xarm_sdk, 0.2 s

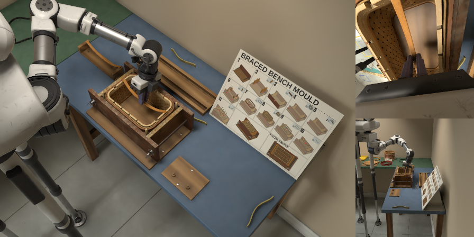R 576 57 116, -27 -5 -96, 94 22 -28, 10. Base. Camera 219 -701 1264, 30 45 -84, 82 -57 -1
arm.set_servo_cartesian([575.5, 56.9, 115.8, -164.0, -0.6, 102.8])
arm.set_gripper_position(79)
base.move(0.0, 0.0, 0.0)

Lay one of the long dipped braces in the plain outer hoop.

arm.set_servo_cartesian([575.5, 57.0, 114.4, -164.0, -0.6, 102.7])
arm.set_gripper_position(1)
